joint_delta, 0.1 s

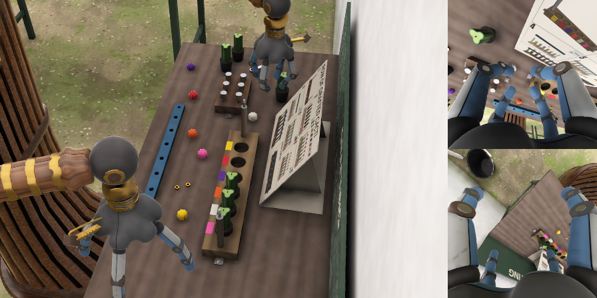R joints 86 94 -82 104 96 -97 -72, 557 -595 380, 0 0 -100, 0 100 0, 195, tips 0 -110 179, 109 0 179, 0 109 179, -109 0 179. L joints 44 75 -86 89 -104 93 24, 748 256 193, -1 -1 -100, 94 -33 0, 53, tips 0 37 178, 37 0 179, 0 -36 179, -37 0 179. Torso joints 415. Base. Camera 858 -1196 1328, -13 69 -71, 99 17 -2

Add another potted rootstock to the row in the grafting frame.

L528492499469488492477499i500500499m500500500r500499500 B500500500
